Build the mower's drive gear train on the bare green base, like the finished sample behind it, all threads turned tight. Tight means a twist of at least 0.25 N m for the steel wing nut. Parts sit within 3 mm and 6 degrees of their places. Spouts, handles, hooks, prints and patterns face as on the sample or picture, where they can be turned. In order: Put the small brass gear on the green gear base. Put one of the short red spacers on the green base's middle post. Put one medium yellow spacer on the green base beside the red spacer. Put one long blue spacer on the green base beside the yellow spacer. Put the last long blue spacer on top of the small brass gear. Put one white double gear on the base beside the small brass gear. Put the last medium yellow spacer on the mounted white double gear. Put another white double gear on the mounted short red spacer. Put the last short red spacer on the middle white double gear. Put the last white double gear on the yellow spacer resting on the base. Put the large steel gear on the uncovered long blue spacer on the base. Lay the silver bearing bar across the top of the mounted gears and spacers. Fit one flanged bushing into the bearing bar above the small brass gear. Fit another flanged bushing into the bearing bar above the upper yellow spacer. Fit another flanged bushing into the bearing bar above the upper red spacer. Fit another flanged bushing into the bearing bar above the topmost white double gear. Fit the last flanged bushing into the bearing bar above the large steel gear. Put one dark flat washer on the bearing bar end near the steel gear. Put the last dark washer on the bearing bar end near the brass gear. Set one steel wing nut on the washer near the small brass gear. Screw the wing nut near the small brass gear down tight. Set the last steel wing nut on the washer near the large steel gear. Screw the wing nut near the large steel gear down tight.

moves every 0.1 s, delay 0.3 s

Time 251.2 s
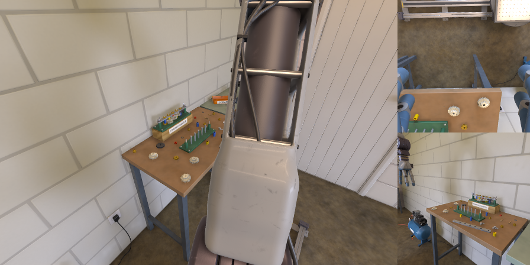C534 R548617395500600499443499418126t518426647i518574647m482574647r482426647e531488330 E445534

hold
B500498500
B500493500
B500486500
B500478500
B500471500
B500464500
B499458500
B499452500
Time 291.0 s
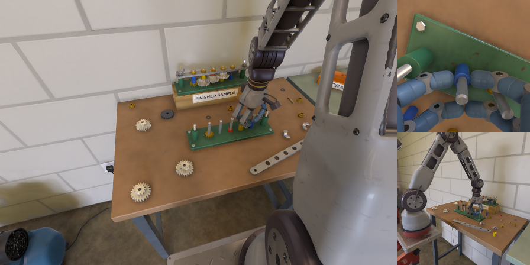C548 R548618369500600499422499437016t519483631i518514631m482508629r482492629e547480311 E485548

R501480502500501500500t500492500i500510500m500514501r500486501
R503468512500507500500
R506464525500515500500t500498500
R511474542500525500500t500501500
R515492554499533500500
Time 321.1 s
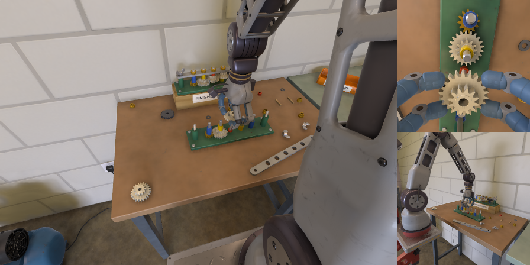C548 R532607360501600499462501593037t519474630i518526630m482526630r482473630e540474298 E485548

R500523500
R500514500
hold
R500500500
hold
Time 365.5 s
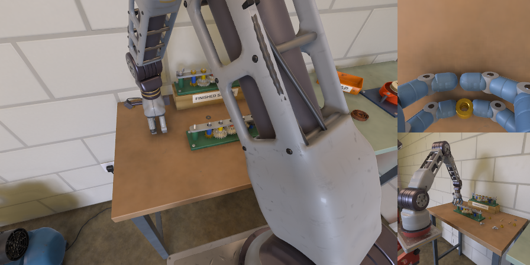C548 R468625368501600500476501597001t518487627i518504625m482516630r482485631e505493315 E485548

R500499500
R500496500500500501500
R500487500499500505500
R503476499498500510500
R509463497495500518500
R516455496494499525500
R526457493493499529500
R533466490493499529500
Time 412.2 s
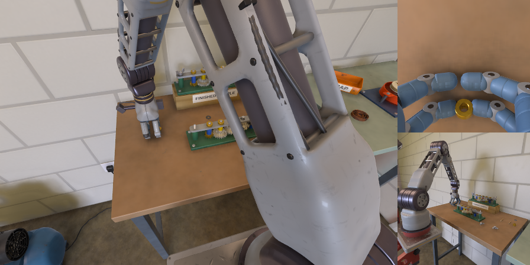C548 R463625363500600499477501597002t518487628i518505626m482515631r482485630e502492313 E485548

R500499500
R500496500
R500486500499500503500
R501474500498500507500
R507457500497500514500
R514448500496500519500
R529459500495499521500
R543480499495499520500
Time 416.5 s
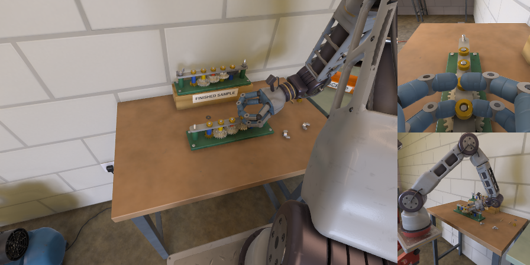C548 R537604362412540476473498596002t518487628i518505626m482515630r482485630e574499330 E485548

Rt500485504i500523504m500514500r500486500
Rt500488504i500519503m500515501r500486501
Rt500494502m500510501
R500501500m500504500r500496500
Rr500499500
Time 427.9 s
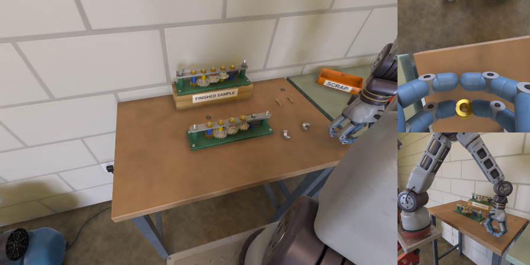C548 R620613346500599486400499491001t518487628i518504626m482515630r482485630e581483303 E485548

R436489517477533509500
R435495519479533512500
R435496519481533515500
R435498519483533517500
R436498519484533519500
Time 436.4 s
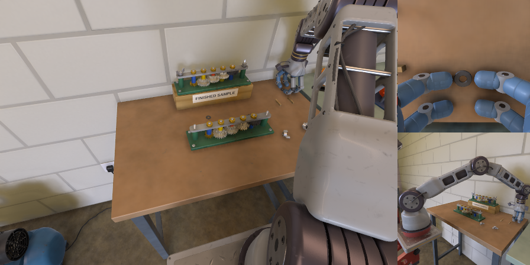C548 R604626430500600499471501596022t518481630i518519630m482520630r482480630e576525348 E485548

Rt500503500i500496500m500496500r500505500
R500501500t500503501i500496501m500496501r500505501
Rt500498500i500501500m500496500r500505500
Ri500501500m500495500r500505500
Rm500495500r500505500
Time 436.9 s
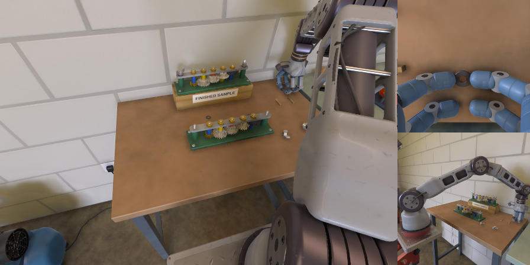C548 R604626430500600499471501596015t518484630i518515630m482513630r482487630e576525348 E485548

Rm500495500r500505500
Rm500495500
Rt500504499i500497499m500498498r500502498
Rt500506499i500494498m500496497r500505497
Rm500496497
Ri500494498
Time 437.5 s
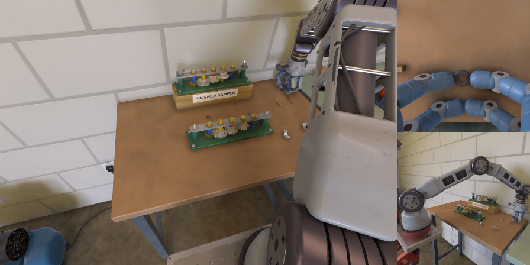C548 R604626430500600499471501596017t518482630i518515630m482507631r482494631e576525348 E485548

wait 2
R500500500
R500498500
R500487500
R499473500
R498453497501501500500
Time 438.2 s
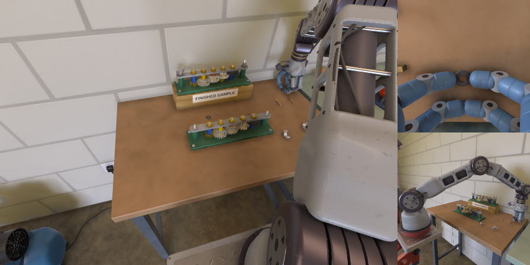C548 R604626430500600499471501596014t518485631i518514631m482507630r482495630e576525348 E485548

R493444489
R482457470
R470481452
R463496441
R461499438
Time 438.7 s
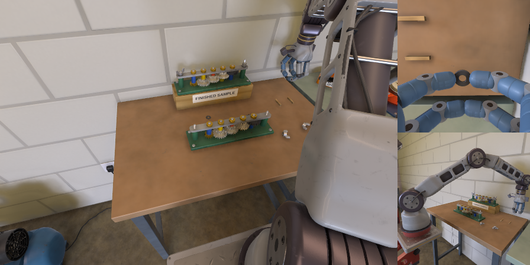C548 R602606427500600500472500596014t518484631i518514631m482507630r482495630e574515343 E485548

R460501437
R460500436
R460501437
R462501439
R470503452
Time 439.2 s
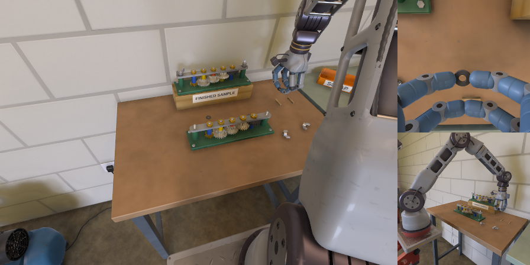C548 R583604396501600500472500596014t518484631i518514631m482507630r482495630e563490322 E485548

R480503467
R490503483
R496501493
hold
hold
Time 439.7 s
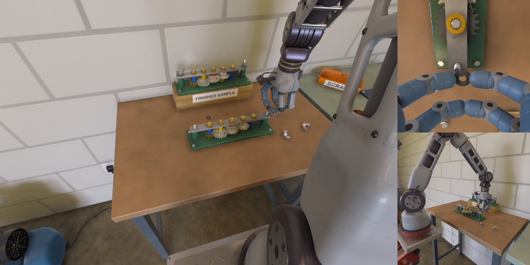C548 R568605371501600500472500596014t518484631i518514631m482507630r482495630e555477304 E485547

R501503501t500505497
R500507501499500501500
R500510500
R500511500
R500508500
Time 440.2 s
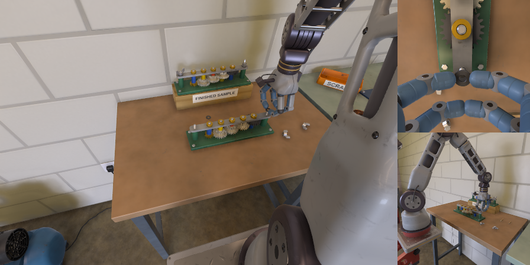C548 R567605371500600500472500596014t518484631i518514631m482507630r482495630e554477304 E485548

hold
hold
R500501500t500503498i500496498m500497498r500503498
R500502500t500501499i500499499m500499499r500501499
Rt500499500i500501500m500501500r500499500
R500501501
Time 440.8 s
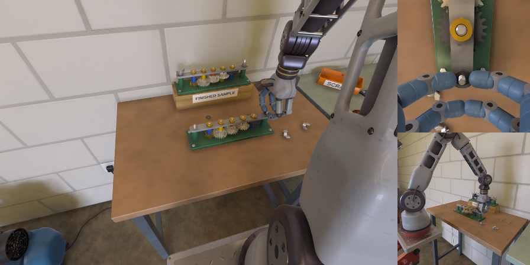C548 R567609371499600499472501596013t518485630i518514631m482507630r482495630e555478307 E485548

Rt500498500i500501500m500501500r500499500
R500501500t500497500i500504500m500507500r500493500
Rt500495500i500506500m500510500r500489500
R500498500500499500500t500493501i500509500m500512501r500487501
R497491502500494500500t500495500i500506500
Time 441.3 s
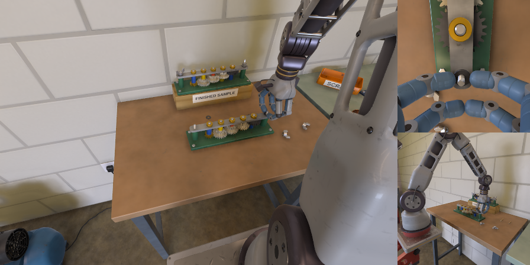C548 R567610371499600499472501596015t518484630i518515631m482508630r482493630e555479307 E485548

R490484504500487500500t500498500i500502500
R473483510500474500500t500501500m500502500
R456486515500461500500i500499500r500499500
R443493519500454500500
R439498519500453500500
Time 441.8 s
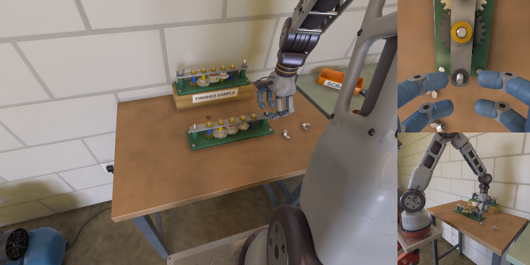C548 R566607371499600499464501593030t518477630i518523631m482521631r482480631e554478305 E485548

R437501518500453500500
R437502517500452501500
R441508514500452501500
R448516512500453501500
R458527508500454500500
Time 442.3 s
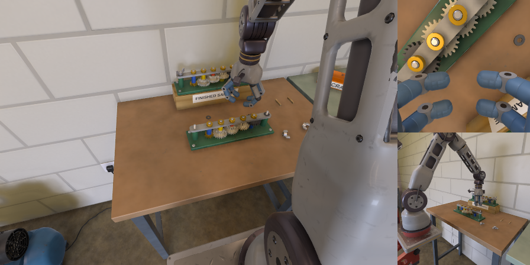C548 R538603380501600499409501541028t518478631i518522631m482522631r482479631e542479309 E485548

R469536505500456500500
R482535501500466501500
R492527500500478501500
R497515499501489501500
hold
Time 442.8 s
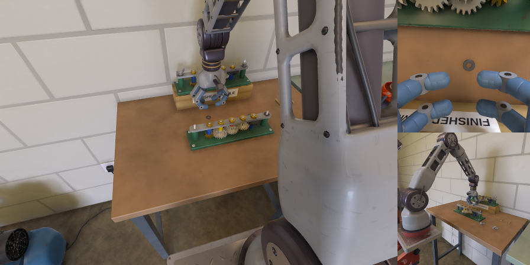C548 R513614385501600499408501460028t518478631i518522631m482522631r482479631e530487319 E485548

R500500499500499500500
hold
hold
R501504500500501500500
R501509500
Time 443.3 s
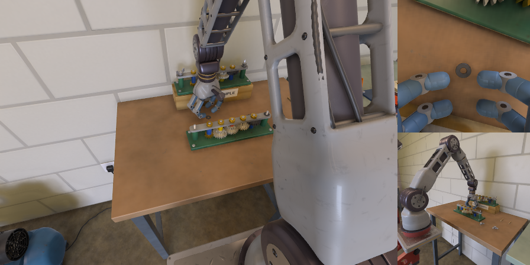C548 R511621385501600499419500441028t518478631i518522631m482522631r482479631e528490322 E485548

R501511500
R500510499
R500507500
R500504500
R500502500
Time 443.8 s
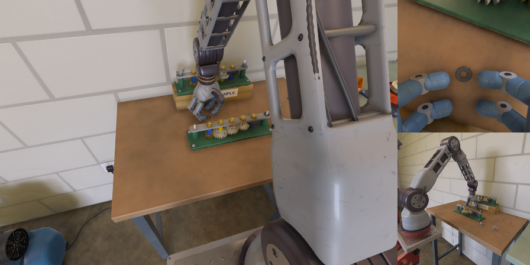C548 R511624385501600499419500442028t518478631i518522631m482522631r482479631e528491324 E485548

Rr500499500
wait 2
Rt500504500i500497500m500497500r500503500
Rt500505500i500495500m500495500r500505500
R500501500
Rt500503500i500495500m500496500r500505500
Rt500502500i500495500m500496500r500504500
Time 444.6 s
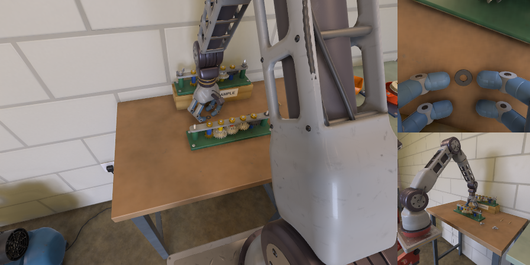C548 R511626385501600499419500442026t518479631i518521630m482521630r482479630e527492325 E485548

Rt500503500i500495500m500496500r500504500
R500501500t500503500i500496500m500496500r500504500
Rt500498500i500501500m500496500r500504500
Rm500496501r500504501
Rm500496501r500504501
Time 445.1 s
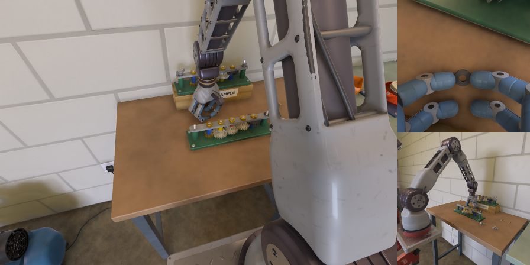C548 R511626385501600499419500442015t518484631i518515630m482514630r482486630e527492325 E485548

Rm500496500r500504500
Rm500495500r500505500
Rt500502500i500499500m500499500r500501500
Rt500505499i500496498m500497498r500503498
Rt500506498i500494497m500496497r500504497
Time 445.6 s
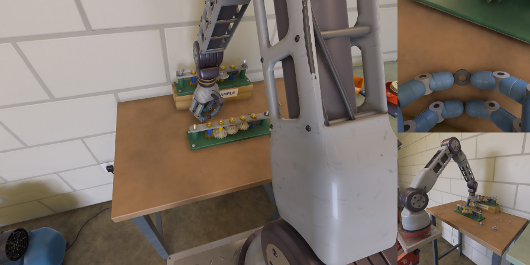C548 R511626385501600499419500442017t518482630i518515630m482508630r482492630e527492325 E485548

Ri500494498m500495498r500505498
hold
Rr500504498
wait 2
R500500500500500501500
R500498500
R500490500500499501500
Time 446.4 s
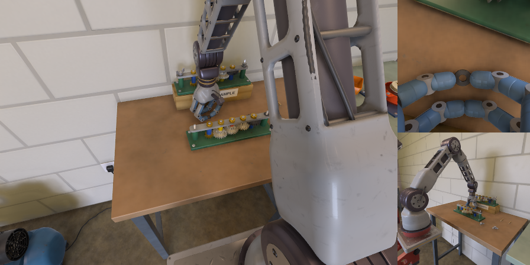C548 R511626385501600499419500442014t518484630i518514630m482506630r482494630e527492325 E485548

R499478499500498500500
R497460494501496500500
R493449486500493500500
R486452470500492500500
R479466456500491500500
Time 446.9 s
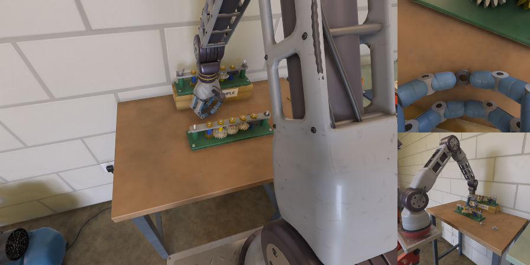C548 R511620384500600499420499440014t518485631i518514631m482506630r482494630e528490323 E485548

R475483446500491500500
R476498446499492500500
R481508458499495500500
R488510474500497501500
R495508489
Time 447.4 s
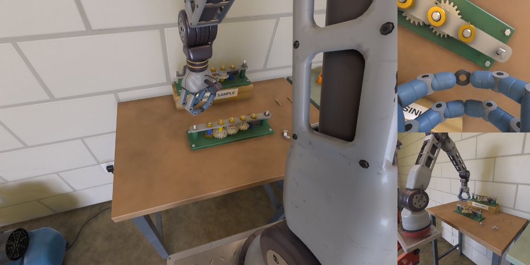C548 R502602365500600500430500429014t518485631i518514631m482506630r482494630e529477301 E485547

hold
hold
hold
R500503501499499499500
R499507501
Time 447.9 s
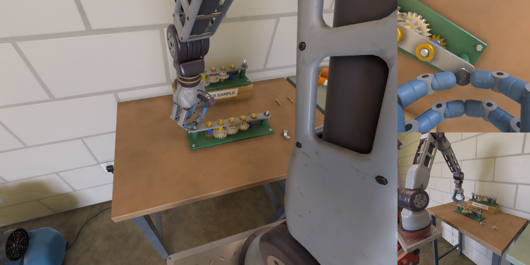C548 R498605355499600500433500426014t518485631i518515631m482506630r482494630e527475296 E485548

R499510500
R500511499
hold
R500503500
hold
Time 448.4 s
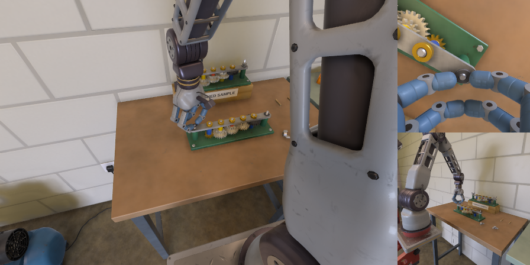C548 R498607355500600499433499426013t518485630i518514631m482506630r482494630e526476298 E485548

hold
R500501500t500503499i500496497m500497498r500503498
Rt500501499i500499499m500499499r500501499
R500502500t500499500i500501500m500501500r500499500
hold
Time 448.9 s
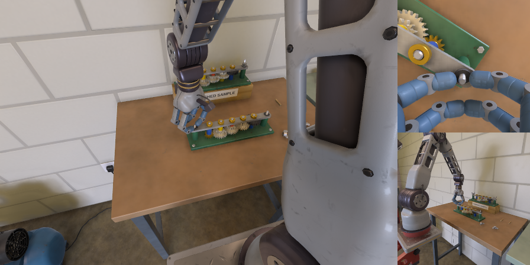C548 R498609355500600499433499426013t518485630i518514631m482506630r482494630e526476299 E485548

Rt500498500i500501500m500501500r500499500
Rt500497500i500504500m500507500r500493500
Rt500494500i500507500m500512500r500488500
R500498500500501500500t500491501i500510500m500514500r500486500
R501491499500508500500t500490500i500511500m500513500r500486500
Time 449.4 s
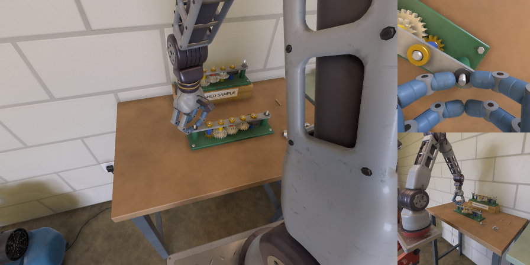C548 R498610355500600499433499426015t518484630i518515630m482508630r482492630e526477299 E485548

R502483498500518500500t500490500i500512501m500512500r500487500
R509482498500533500500t500491502i500510503m500510500r500489500
R517488497500545500500t500495502i500506502
R524494497499551500500t500499500i500501499
R526498498499552500500
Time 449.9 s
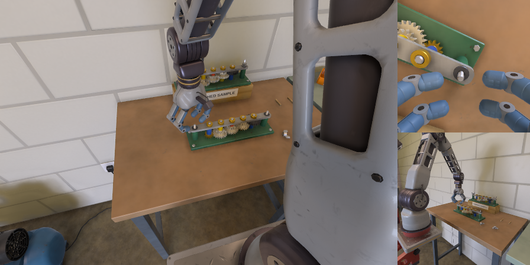C548 R498606355500600499425499434040t518472631i518528631m482525630r482475630e527475297 E485548

R526500500500552499500
R526500501500553499500
R527500503500553500500
R528500505500553500500
R529500506500552500500
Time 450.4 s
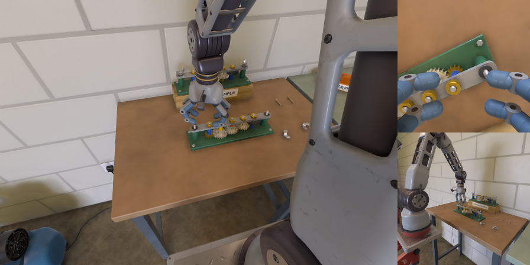C548 R510603354500600499403500524049t518467631i518532631m482531630r482468630e533473293 E485548

R530500506500552500500
R531500507500553499500
R532500508500553499500
R534500508500553499500
R535500508500552500500
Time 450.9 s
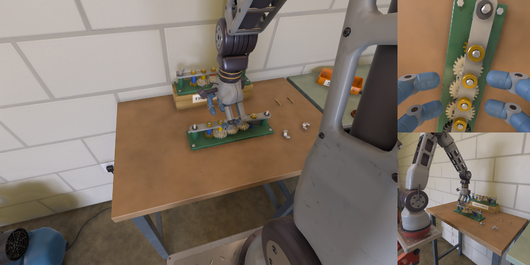C548 R525603357499600499463500593049t518467631i518532631m482532630r482468630e538472293 E485548

R537500507500552500500
R538500507500553499500
R539500506500553499500
R540500505500552499500
R542499503501552499500
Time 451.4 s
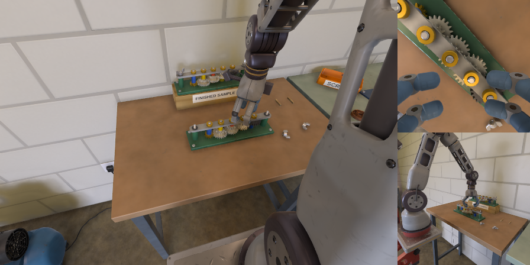C548 R543603361499600499554501584049t518467631i518532631m482532630r482468630e545473295 E485548

R542500502500553499500
R542500500500553500500
R541501499500552500500
R541501498500552499500
R539503497500553499500
